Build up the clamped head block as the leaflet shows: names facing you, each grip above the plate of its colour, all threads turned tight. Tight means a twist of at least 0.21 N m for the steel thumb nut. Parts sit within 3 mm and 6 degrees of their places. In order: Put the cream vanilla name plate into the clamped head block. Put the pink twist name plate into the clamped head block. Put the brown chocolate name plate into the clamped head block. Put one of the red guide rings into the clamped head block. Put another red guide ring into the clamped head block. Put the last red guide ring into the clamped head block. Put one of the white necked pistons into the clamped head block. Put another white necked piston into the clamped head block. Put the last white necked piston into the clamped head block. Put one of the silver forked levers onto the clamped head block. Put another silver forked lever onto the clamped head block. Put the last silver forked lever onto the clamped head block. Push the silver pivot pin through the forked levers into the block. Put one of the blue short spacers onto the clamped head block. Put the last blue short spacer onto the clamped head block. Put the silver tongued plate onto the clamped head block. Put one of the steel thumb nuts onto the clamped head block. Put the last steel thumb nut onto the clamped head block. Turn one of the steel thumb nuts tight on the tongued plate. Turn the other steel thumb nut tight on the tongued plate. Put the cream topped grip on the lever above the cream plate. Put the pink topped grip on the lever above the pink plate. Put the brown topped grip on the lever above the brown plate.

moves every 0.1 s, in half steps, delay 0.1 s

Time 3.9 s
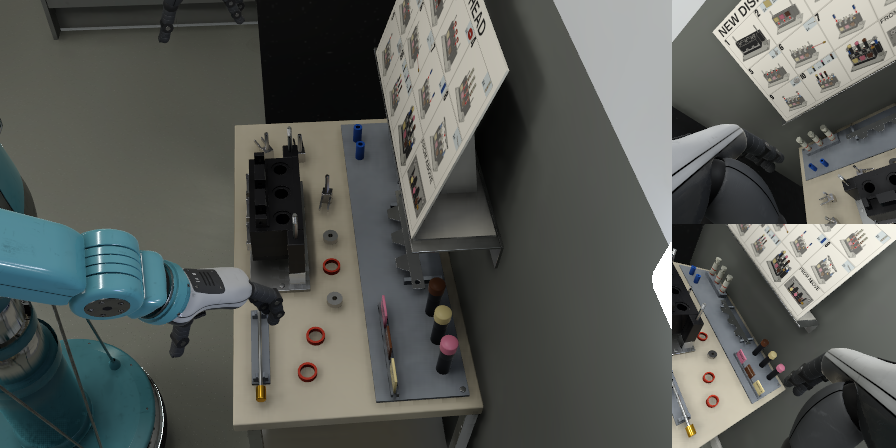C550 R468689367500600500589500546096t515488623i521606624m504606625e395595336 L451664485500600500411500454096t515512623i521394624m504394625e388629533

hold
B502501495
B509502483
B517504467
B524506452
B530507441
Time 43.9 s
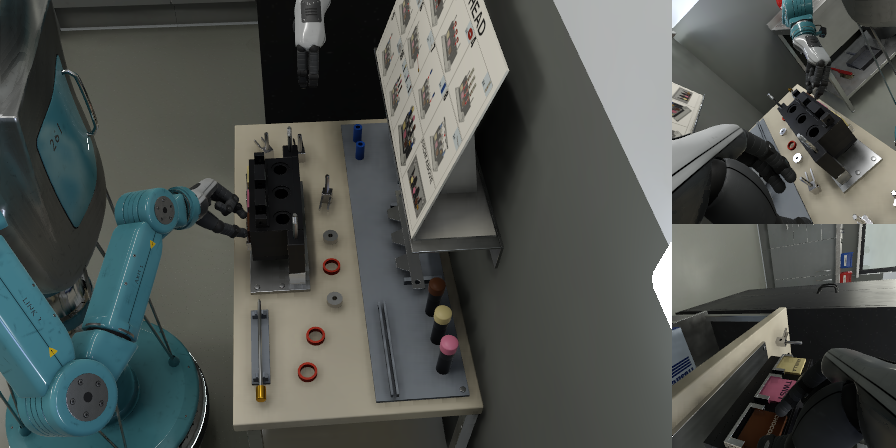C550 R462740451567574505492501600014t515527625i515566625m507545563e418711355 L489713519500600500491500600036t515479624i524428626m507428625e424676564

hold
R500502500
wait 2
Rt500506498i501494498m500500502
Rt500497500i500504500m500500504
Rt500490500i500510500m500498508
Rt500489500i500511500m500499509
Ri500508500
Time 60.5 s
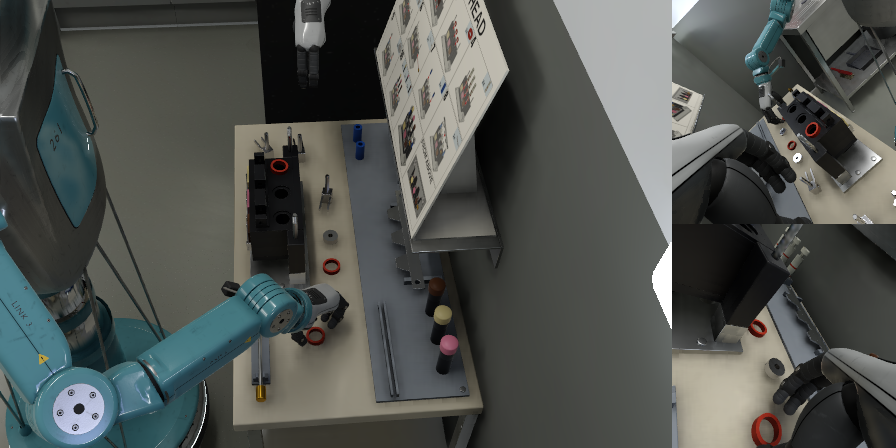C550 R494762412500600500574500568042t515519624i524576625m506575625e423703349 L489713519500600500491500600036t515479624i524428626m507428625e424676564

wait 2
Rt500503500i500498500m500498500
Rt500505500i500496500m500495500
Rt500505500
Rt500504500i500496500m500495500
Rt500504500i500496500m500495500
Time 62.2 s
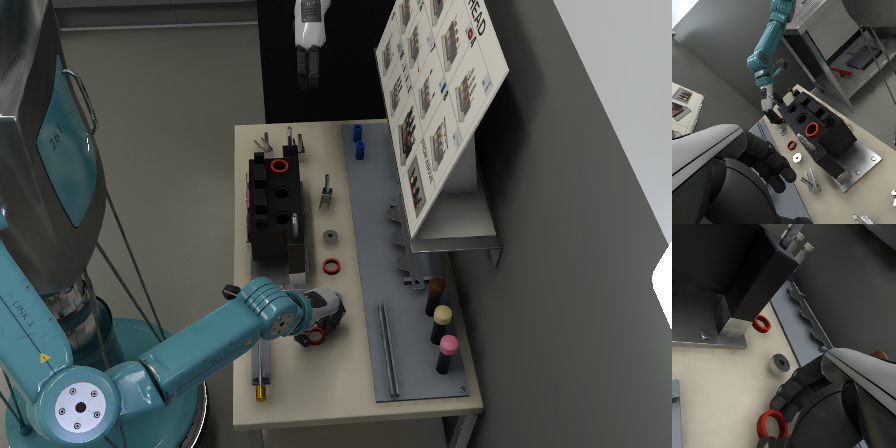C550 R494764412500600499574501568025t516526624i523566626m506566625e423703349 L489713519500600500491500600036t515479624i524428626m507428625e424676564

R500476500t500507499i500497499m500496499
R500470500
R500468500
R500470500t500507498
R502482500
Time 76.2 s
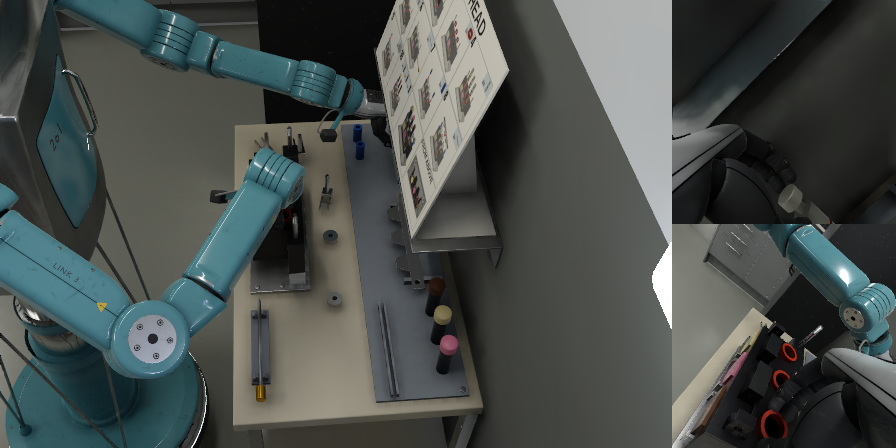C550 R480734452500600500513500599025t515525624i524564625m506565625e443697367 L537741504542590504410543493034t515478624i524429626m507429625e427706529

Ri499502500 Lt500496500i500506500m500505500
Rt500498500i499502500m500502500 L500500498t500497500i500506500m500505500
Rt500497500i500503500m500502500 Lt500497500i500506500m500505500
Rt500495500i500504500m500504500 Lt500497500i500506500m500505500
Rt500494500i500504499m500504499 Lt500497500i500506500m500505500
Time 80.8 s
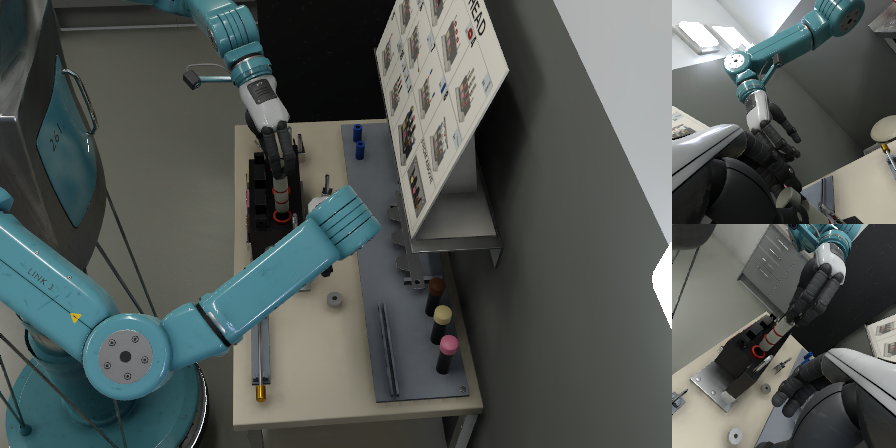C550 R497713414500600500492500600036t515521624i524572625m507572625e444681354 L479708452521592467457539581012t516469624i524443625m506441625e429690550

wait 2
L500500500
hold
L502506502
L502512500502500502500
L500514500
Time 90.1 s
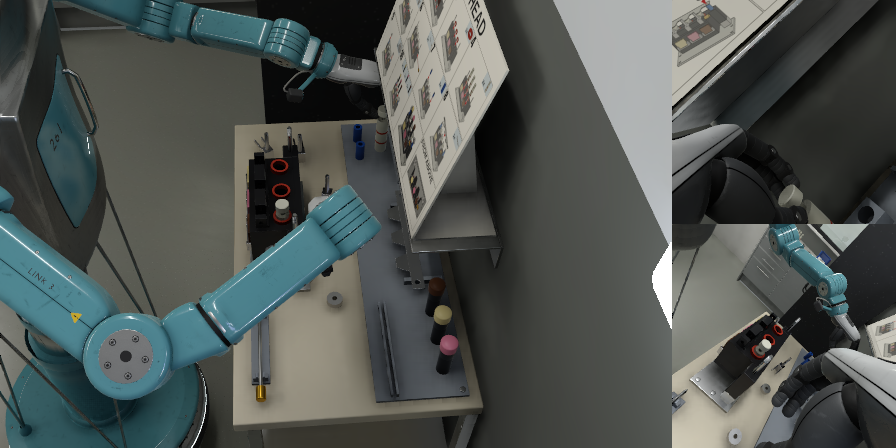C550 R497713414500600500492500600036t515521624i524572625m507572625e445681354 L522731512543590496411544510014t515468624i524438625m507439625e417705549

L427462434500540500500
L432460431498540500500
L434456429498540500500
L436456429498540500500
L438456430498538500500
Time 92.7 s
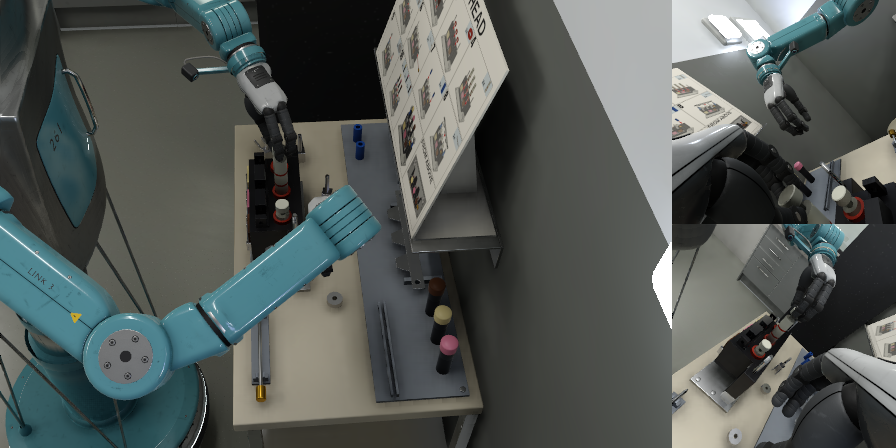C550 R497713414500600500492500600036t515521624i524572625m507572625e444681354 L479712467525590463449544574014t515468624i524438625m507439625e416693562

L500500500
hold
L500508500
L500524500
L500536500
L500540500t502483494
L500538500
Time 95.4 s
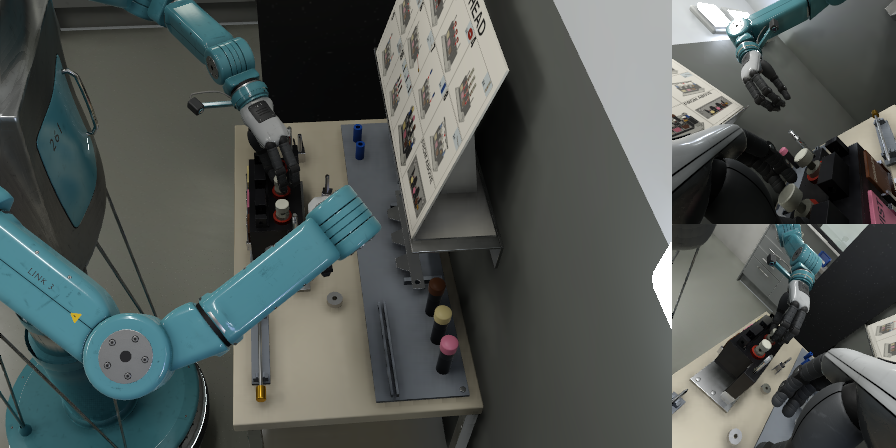C550 R497713414500600500492500600036t515521624i524572625m507572625e444681354 L479730467525590463449544574036t515479624i525428625m507428625e411699560

L500464502500498500500
L515452519500492500500
L541456547500482500500
L560464568500474500500
L567472577502470500500
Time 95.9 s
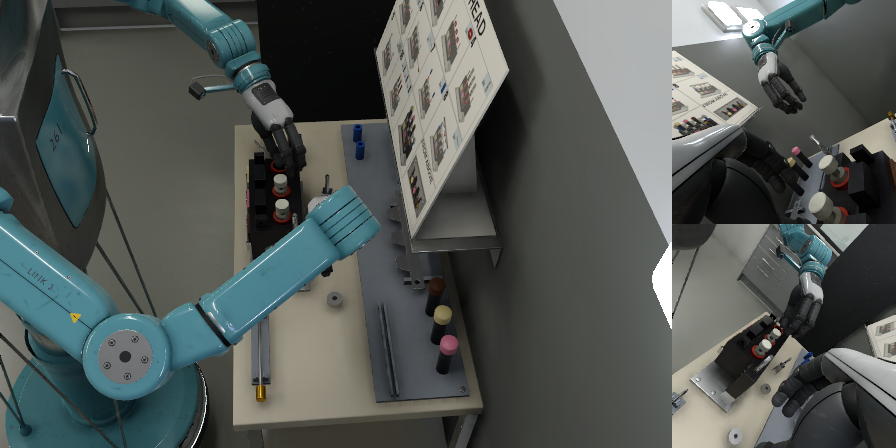C550 R497713414500600500492500600036t515521624i524572625m507572625e444681354 L483722472527590465444544570036t515479625i524428625m507428625e412696562

L564476581502468500500e497480518
L557480588500466500500
L544484596500468500500
L530490602502468500500
L518492602502468500500
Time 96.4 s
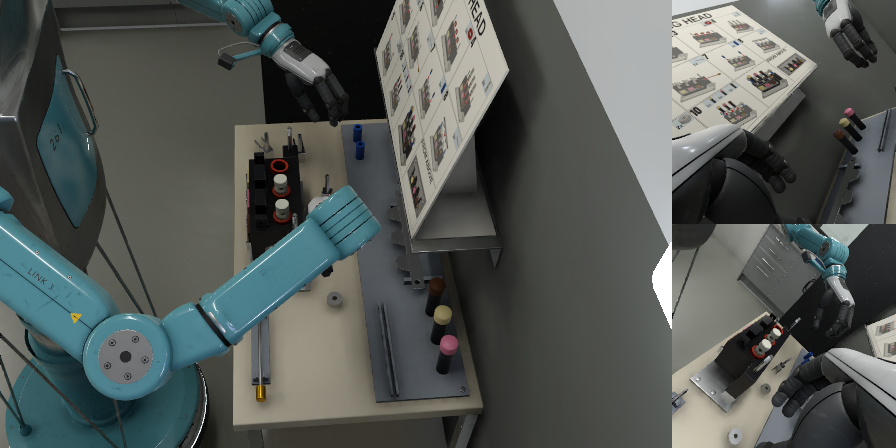C550 R497713414500600500492500600036t515521624i524572625m507572625e444681354 L497716492535590474428544553036t515479625i524428625m507428625e410691567

L508498603500468500500
L512506601500466500500
L529518596502462500500
L551532575502460500500
L571546548502462500500
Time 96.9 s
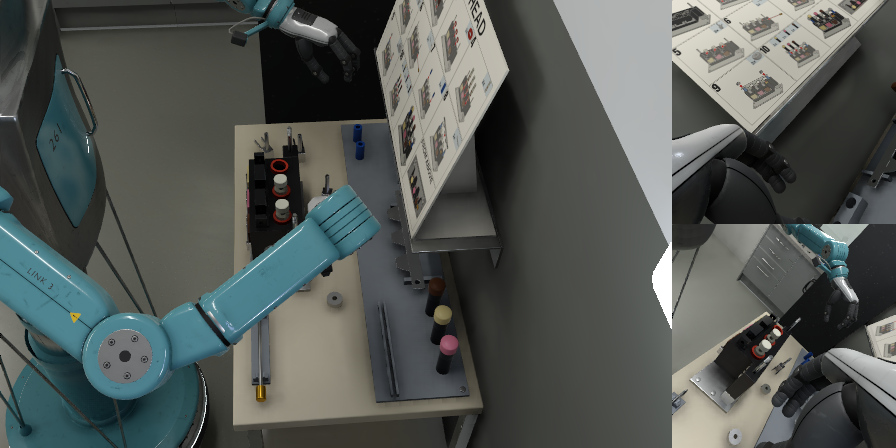C550 R497713414500600500492500600036t515521624i524572625m507572625e444681354 L503716523541590487413543526036t515479625i524428625m507428625e401690573

L587552526500464500500
L593556511500468500500
L585552503502472500500
L567542498502478500500
R500500500 L543526497502484498500
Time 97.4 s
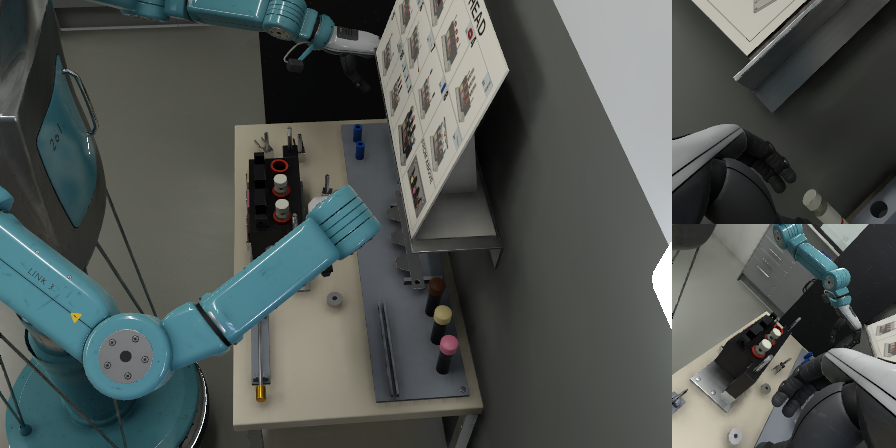C550 R497713414500600500492500600036t515521624i524572625m507572625e445681354 L525730531542591500409542498036t515479625i524428625m507428625e414701556

L521510497
hold
hold
hold
L507512497
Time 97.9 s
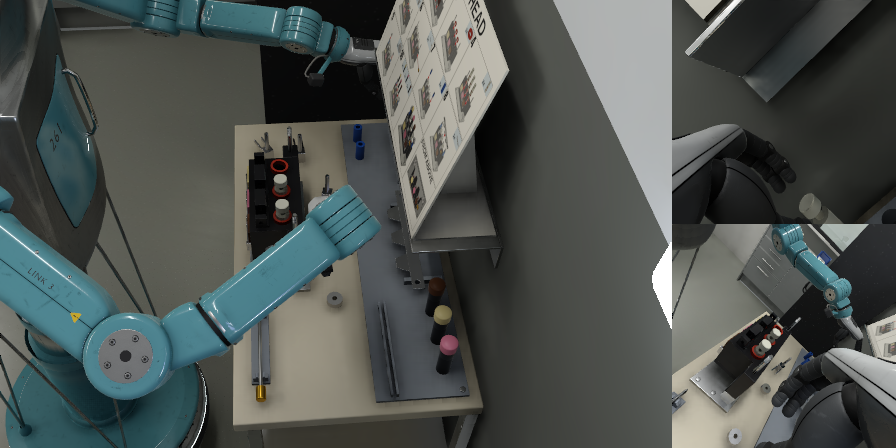C550 R497713414500600500492500600036t515521624i524572625m507572625e445681354 L531733531542591504410542492036t515479625i524428625m507428625e419702549

L513524496
L515528496500502500500
L512524498
L510522500
L508520501
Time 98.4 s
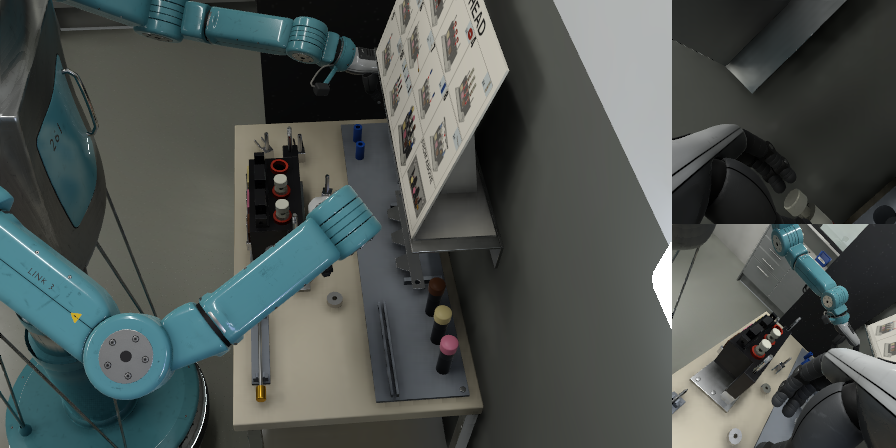C550 R497713414500600500492500600036t515521624i524572625m507572625e445681354 L533738531542591503410542493036t515479625i524428625m507428625e421703546

L506512501
hold
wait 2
Lt500493500i500505500m500505500
L500500502
Lt500493500i500505500m500505500
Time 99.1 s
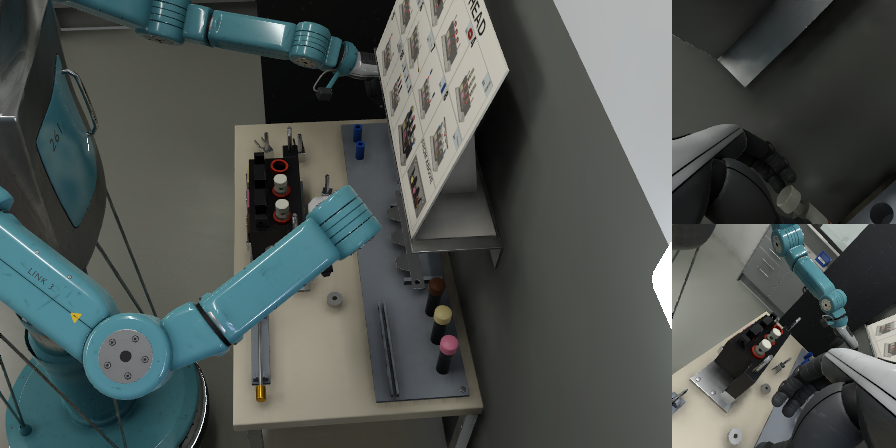C550 R497713414500600500492500600036t515521624i524572625m507572625e444681354 L535741531542591503410542493035t515478625i524429625m507429625e422703545

Lt500494500i500505500m500505500
Lt500495500i500505500m500505500
Lt500495500i500505500m500505500
Lt500494500i500505500m500506500
Lt500497499i500501500m500501500
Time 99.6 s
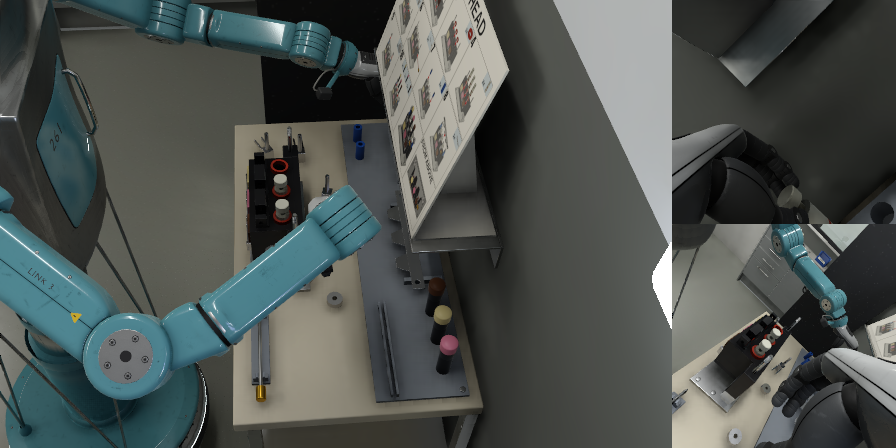C550 R497713414500600500492500600036t515521624i524572625m507572625e444681354 L534741531542591503410542493018t515470625i524436626m507436626e422703545

Lt501490497i499504499m499504498
Lt502483494i499507497m499507496
Lt502479492i499510496m499510495
hold
L500496500i498510497m500510496
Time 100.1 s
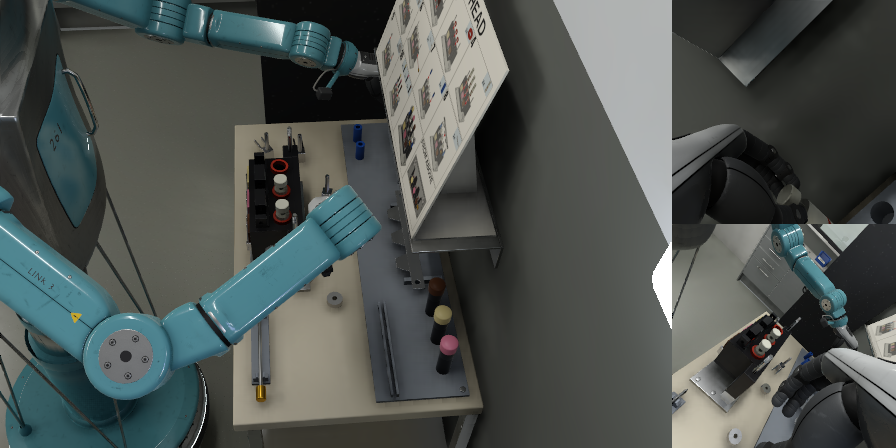C550 R497713414500600500492500600036t515521624i524572625m507572625e445681354 L534741531542591503410542493013t515466624i524438625m506438625e422703545

L500490500
L500484500
L500478500
L500474502e502488514
L500474500
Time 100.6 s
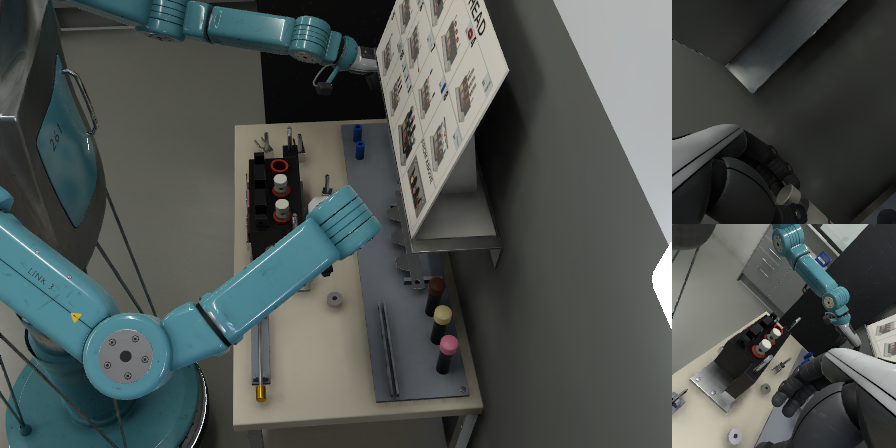C550 R497713414500600500492500600036t515521624i524572625m507572625e444681354 L534737531542591503410542493013t515466624i524438625m506438625e422702546

L500480500
hold
hold
L500500500
hold
Rt500502500m500499500 L488494500500504500500
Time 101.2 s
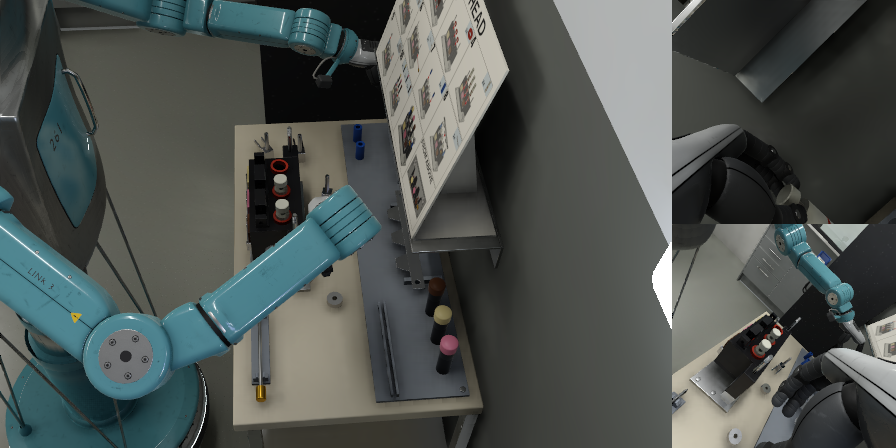C550 R497713414500600500492500600036t515521624i524572625m507572625e444681354 L534734531542591503410542493013t515466624i524438625m506438625e422701548

Rt501508499i500496500m500496499 L464486498500510500500
Rt500502500i500499500m500499500 L436476496500518500500
Rt500509498i499495499m500496499 L413466496500526500500
Rt499498500i500501500m500501500 L402458491500530502500
L400456480500534502500t500482494
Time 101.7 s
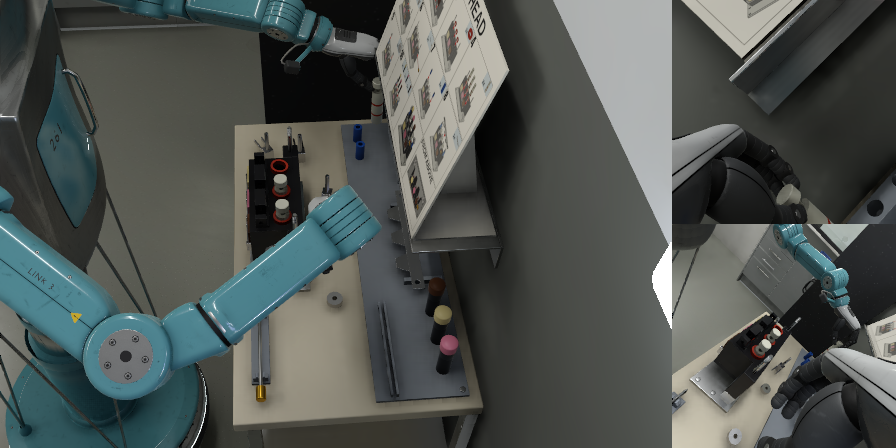C550 R497713414500600500492500600026t515527623i523569625m507569625e444681354 L520728530543590498410543507013t515466624i524438625m506438625e412700559

Rt500495501m500502501 L411456460500536502500
L431454438500538502500
L456454418500538502500
L481456404498536502500
L496458396498534502500e551486482
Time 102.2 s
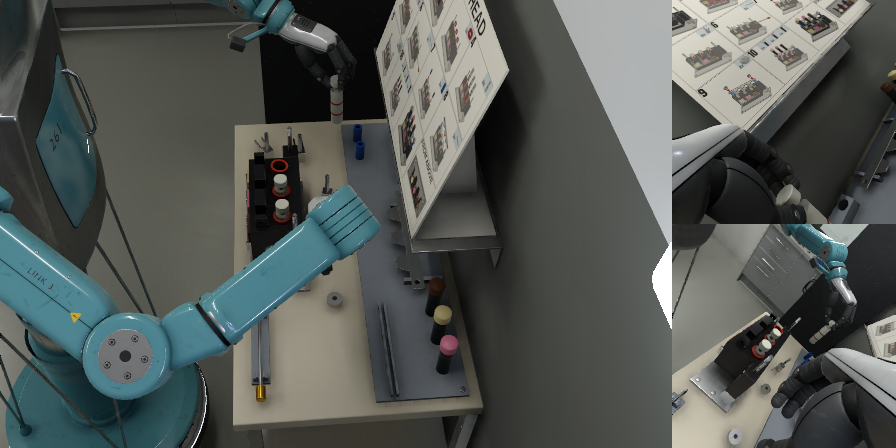C550 R497713414500600500492500600032t515523624i524570625m507571625e444681354 L501716515539591485416542536013t514467624i524439625m506438625e402690572

L502458395500532502500
L496460398500532500500
L481464402500536500500
L454472420500538500500
L423482449500536502500
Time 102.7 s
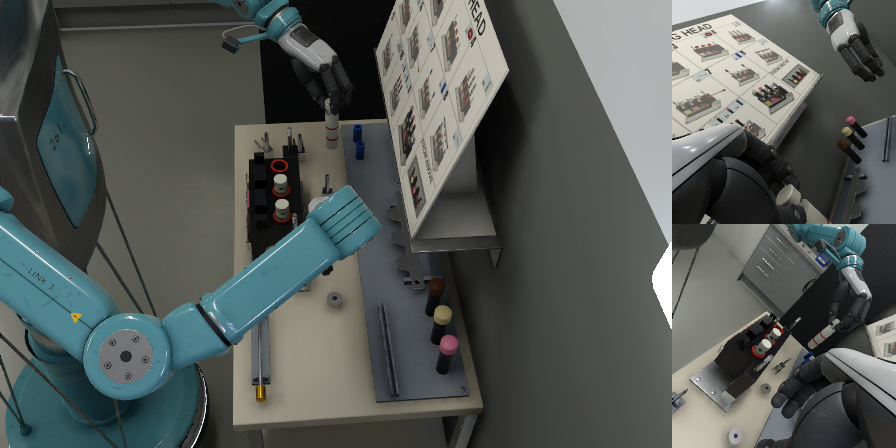C550 R497713414500600500492500600032t515523624i524570625m507571625e445681354 L500707489532591475429541557013t514467624i524439625m506438625e416688565

L405496475498532502500
L405508489498528500500
L428518495500520500500
L466526499500510502500
L492524499
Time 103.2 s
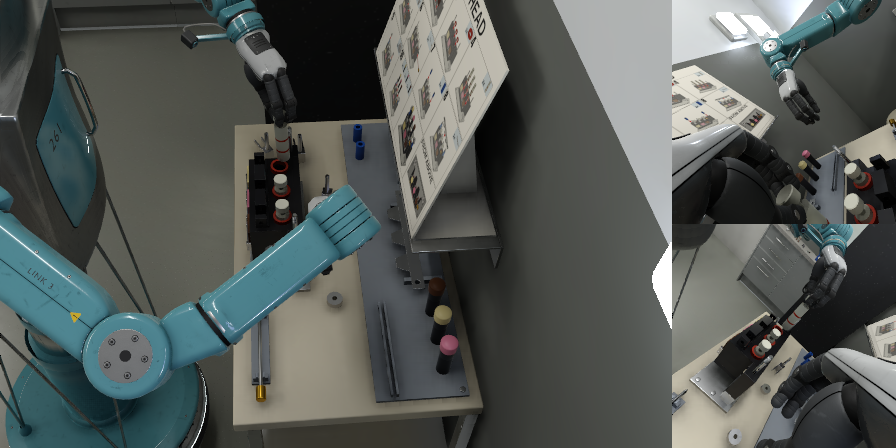C550 R497713414500600500492500600032t515523624i524570625m507571625e444681354 L477707481524591467448541575013t514467624i524439625m506438625e410686571

hold
hold
hold
L500504502500500502500
L501508504499500504500
L499510504
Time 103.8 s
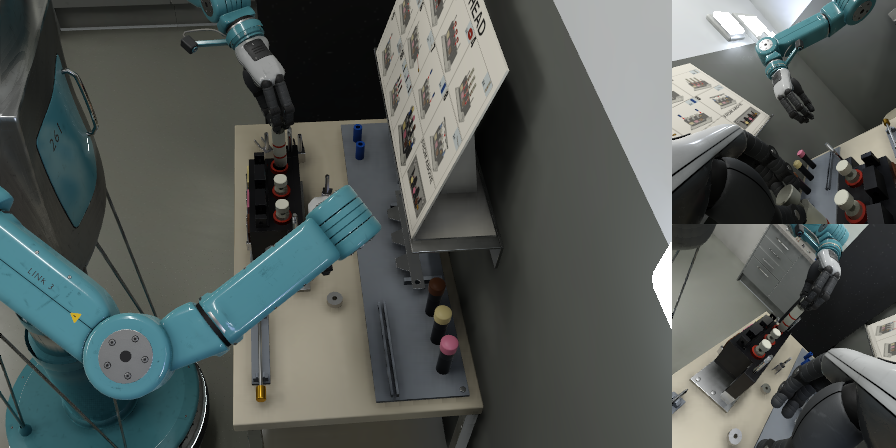C550 R497713414500600500492500600032t515523624i524570625m507571625e444681354 L477710481523591466448541575013t514467624i524439625m506438625e409686571

L500508502t502482494i498510497
L500508500
L500508500
L500506500
hold
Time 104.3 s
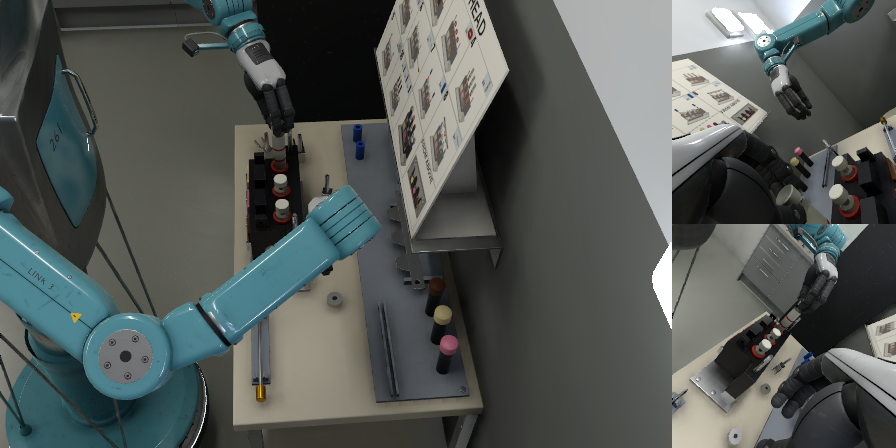C550 R497713414500600500492500600032t515523624i524570625m507571625e444681354 L477712482522591466447540575013t515467624i523439625m506438625e409687571

hold
hold
L500516500
L500532500
L500538500
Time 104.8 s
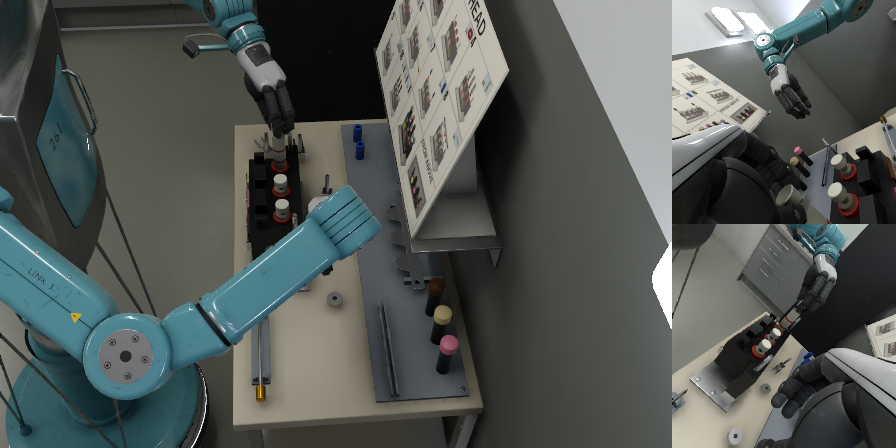C550 R497713414500600500492500600032t515523624i524570625m507571625e444681354 L477714482522592466447540575013t515467624i523439625m506438625e408688571

L500538500
L500540500
L500538500
L500538500
L500538500
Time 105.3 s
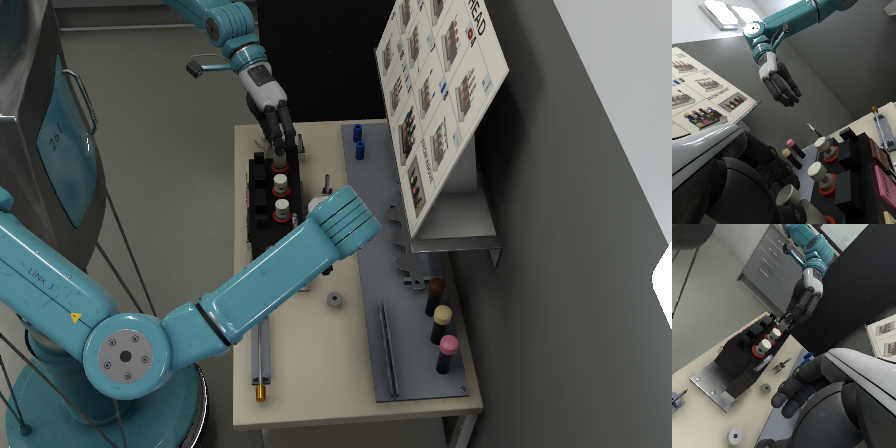C550 R497713414500600500492500600032t515523624i524570625m507571625e444681354 L477723482522592466447540575013t515467624i523439625m506438625e406691569

L500528500
L500516500
L500506500
hold
hold
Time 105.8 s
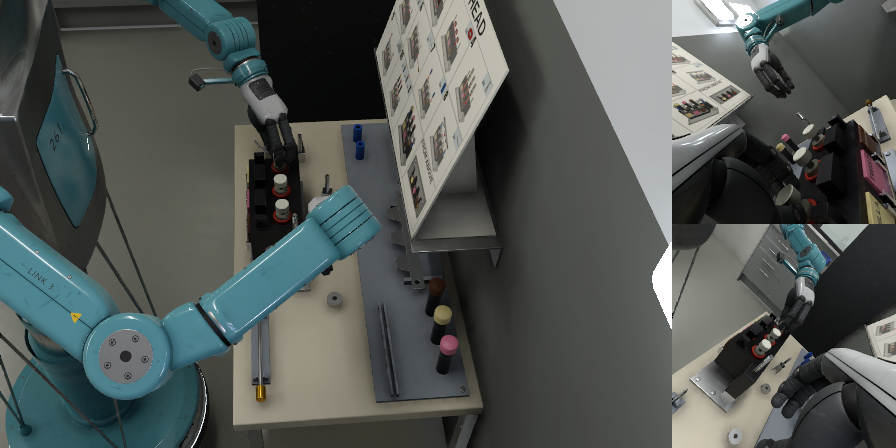C550 R497713414500600500492500600032t515523624i524570625m507571625e444681354 L477730481522591466447540575013t515467624i523439625m506438625e406693568

Lt501491497i499505498m500505498
Lt500501500i500501500m500501500
Li500499500m500499500
Lt500501500i500498500m500498500
Lt500501500i500498500m500497500
Lt500503500i500497500m500497500
Lt500510500i500491500m500492500
Lt501513500
Lt501509500i500494500m500495500
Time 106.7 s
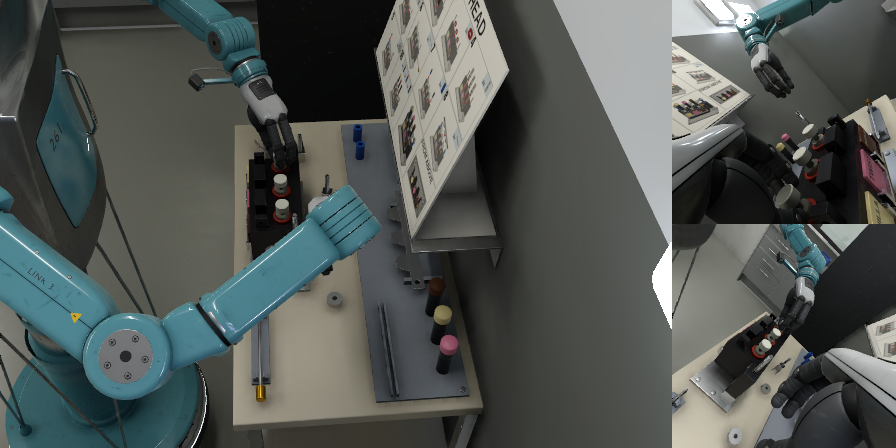C550 R497713414500600500492500600032t515523624i524570625m507571625e444681354 L477730482522592466447540575023t514471624i524433626m507432625e405693568

Lt500503500
Lt500499500
hold
L500488500
L500466502
L485456518503490505500
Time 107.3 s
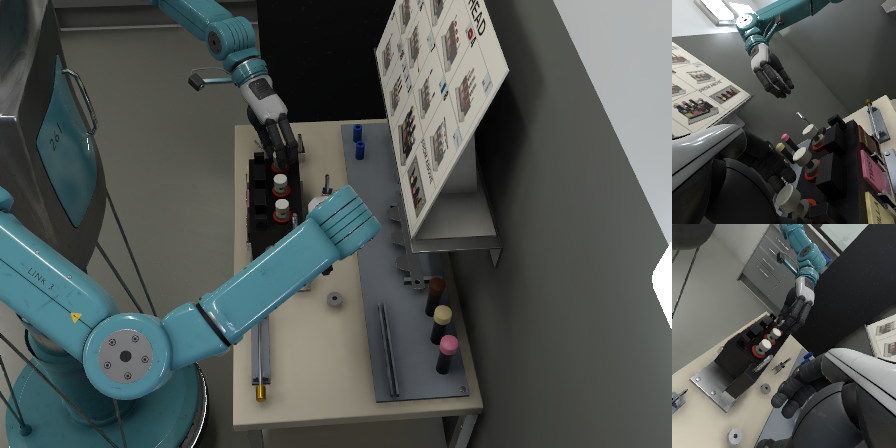C550 R497713414500600500492500600032t515523624i524570625m507571625e444681354 L477730481522592466447540575036t515479624i524428626m507428625e406693568

L461464544511472510500
L458478548513468510500
L478490527
hold
L502500500500500502500
